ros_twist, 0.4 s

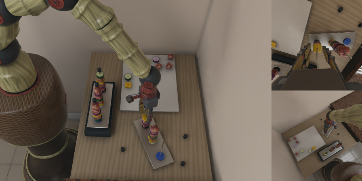R 580 -180 113, 0 0 -100, 23 -97 0, 45. Base. Camera 439 -770 1138, 9 58 -81, 99 -13 1

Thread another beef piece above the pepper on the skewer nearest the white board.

twist: {linear: {x: 0.002, y: 0.002, z: 0.088}, angular: {x: 0.00, y: 0.00, z: 0.00}}
gripper: {position: 0.045}
cmd_vel: {linear: {x: 0.000, y: 0.000}, angular: {z: 0.000}}
